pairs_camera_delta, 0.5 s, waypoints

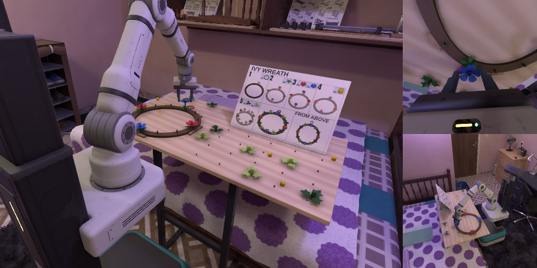R -86 -182 1224, -5 75 66, -100 -2 -5, 52. Base. Camera 506, 4 -88 -47

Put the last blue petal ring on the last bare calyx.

position x=-1 y=+19 z=+10 grip=-6 | base forward=+0 left=+0 turn_left=+0.0
